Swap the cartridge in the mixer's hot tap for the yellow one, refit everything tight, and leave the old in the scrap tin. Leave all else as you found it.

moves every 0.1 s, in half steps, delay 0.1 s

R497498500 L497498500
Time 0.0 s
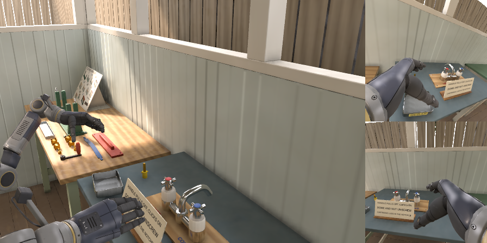C521 R460615403508564576585456528096t515488623i521606624m504606625r487607622l472604602e384648377 L407624547554555437417522449096t515512623i521394624m504394625r487393622l472396602e328656519

R497494500 L498494499
R497480500e501482498 L498480499e502482501
R498462499e500464500 L498464499e502464501
R497452498e503454500 L497452500e500456503
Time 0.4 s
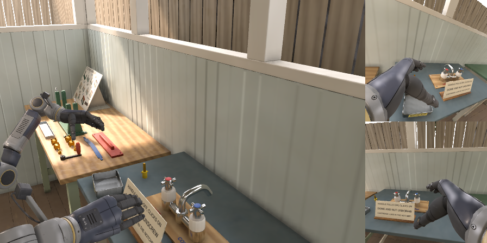C521 R460612403508564576585456528096t515488623i521606624m504606625r487607622l472604602e384647376 L407621547554555437417522449096t515512623i521394624m504394625r487393622l472396602e328655519

R496452499e503456500 L496452499e502456504
R497454500e503458500 L497454500e502458504
R499460502e500460500 L499460502e500460500
R500472500e495464504 L497472500e496462492
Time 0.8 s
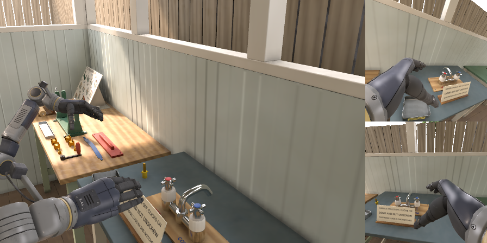C521 R460602403508565576585456528096t515488623i521606624m504606625r487607622l472604602e384637376 L406611547554556437417522449096t515512623i521394624m504394625r487393622l472396602e329645520

R498488499
L498498499
hold
hold
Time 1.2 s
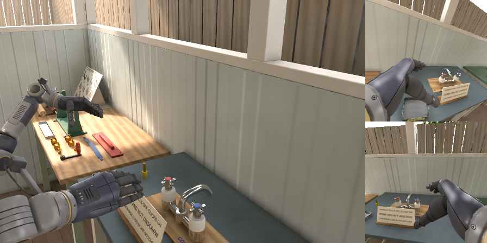C521 R460600403508564576585456528096t515488623i521606624m504606625r487607622l472604602e384632377 L406609547554555437417522448096t515512623i521394624m504394625r487393622l472396602e328640519

hold
B501499501
B506496506
B514491514
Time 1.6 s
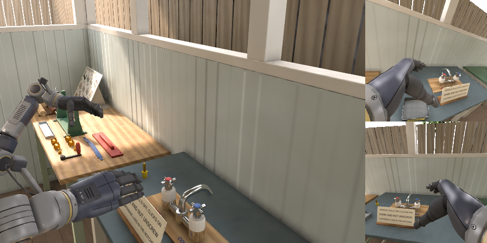C521 R460599403508565576585456528096t515488623i521606624m504606625r487607622l472604602e384632377 L406608547554555437417522448096t515512623i521394624m504394625r487393622l472396602e328640519

B524484524
B533478533
B541474540
B547471546
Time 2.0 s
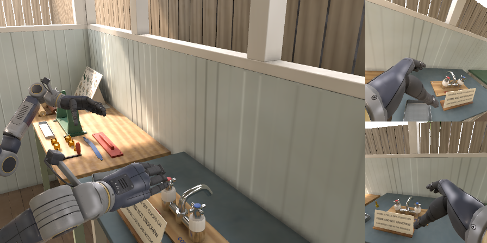C521 R476599412502565576583456535096t515488623i521606624m504606625r487607622l472604602e400632378 L411608551560555442422522442096t515512623i521394624m504394625r487393622l472396602e334640517

B551468550
B553467553
B554467553
B553468552
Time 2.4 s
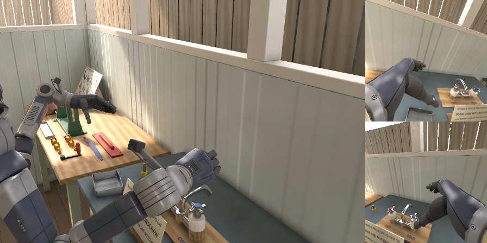C521 R507600431489564576576456548096t515488623i521606624m504606625r487607622l472604602e434632386 L420608558568556452432522430096t515512623i521394624m504394625r487393622l472396602e348640512

B550469550
B545472545
B539475539
B531480531
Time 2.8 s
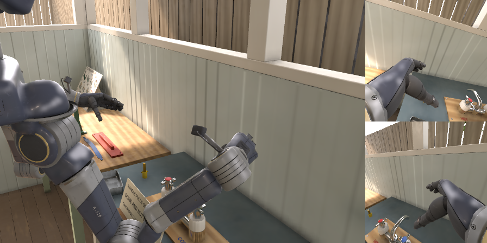C521 R532600454478564573568456559096t515488623i521606624m504606625r487607622l472604602e467632399 L427608567574556462443522421096t515512623i521394624m504394625r487393622l472396602e363640511

B522485523
B513491513
hold
hold
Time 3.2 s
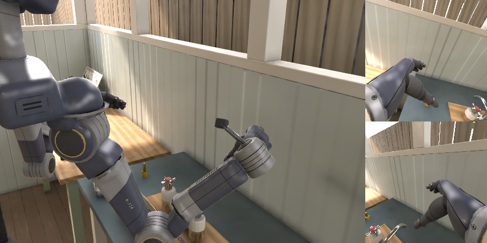C521 R540600464474564572564456563096t515488623i521606624m504606625r487607622l472604602e482632407 L429608570576556467448522417096t515512623i521394624m504394625r487393622l472396602e370640510

hold
hold
hold
hold
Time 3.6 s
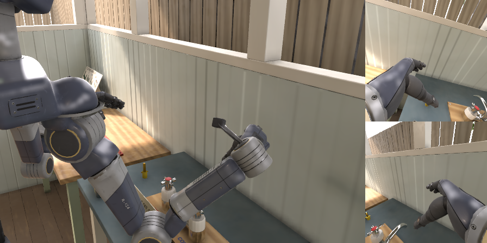C521 R539599464474565572564456563096t515488623i521606624m504606625r487607622l472604602e482632407 L428608570576555467448522417096t515512623i521394624m504394625r487393622l472396602e370640511

hold
hold
hold
hold
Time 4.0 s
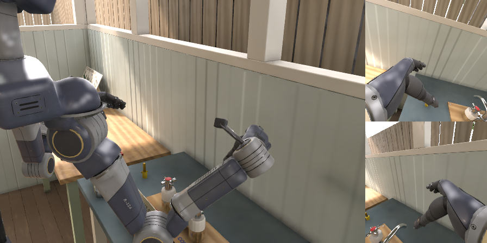C521 R540599464474565572565456563096t515488623i521606624m504606625r487607622l472604602e482632407 L429608570576555467448522418096t515512623i521394624m504394625r487393622l472396602e370640511

hold
Ri499500500m500490500r500497501
Ri497500500m500466493r500476499l501488505
Ri495500500m501446471r501442481l504457504
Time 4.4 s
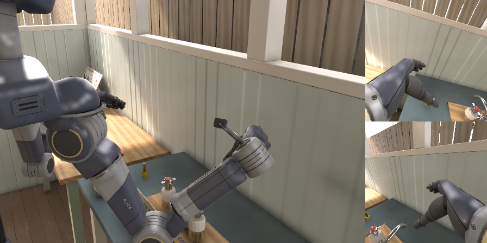C521 R540599464474565572565456563096t515488623i520606624m504599625r487604622l472604603e482632407 L428608570576555467448522418096t515512623i521394624m504394625r487393622l472396602e370640511

Ri495500500m502452457r502441455l507438480
Rm501475463r502464451l505452456
Rr501490469l502480458
Rm501498493l501498479
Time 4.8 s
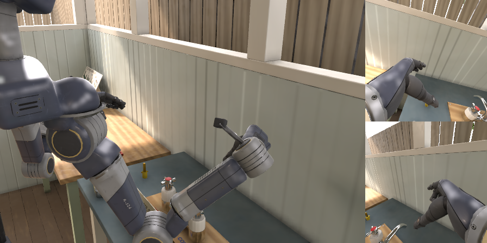C521 R540599464474565572565456563072t515488623i515605624m506544581r489539575l478538574e482632407 L428608570576555467448522418096t515512623i521394624m504394625r487393622l472396602e370640511

Rm501500495
Rm500500496r501500498l501500498
Rr501500498
Rl500500498 Lr500502500
Rr500500498 Li501500500m501500500r500520501l501508504
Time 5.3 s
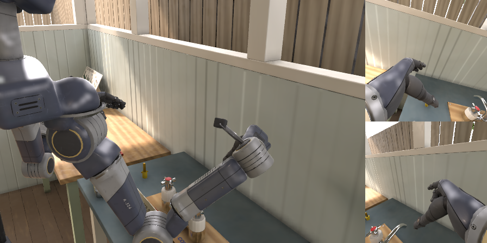C521 R540599464474565572565456563072t515488623i515605624m506544575r490539569l479538562e482632407 L428608570576555467448522418096t515512623i521394624m504394625r487393622l472396602e370640511

Rl500501499 Li502500500m502500500r501551487l503537506
Rr500501499l500501499 Li502500500r502561457l507561486
Lr502540448l506552460
Rr500501499 Lr502514464l504525456
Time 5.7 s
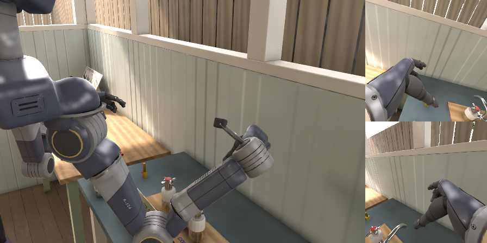C521 R540599464474565572565456563072t515488623i515605624m506544575r490539567l479539560e482632407 L428608570576555467448522418096t515512623i523395624m506394625r488447605l475437607e370640511

Lr501501488l500503472
Lr500500498l500500492
Lr500499496l500499496
Lr500500498
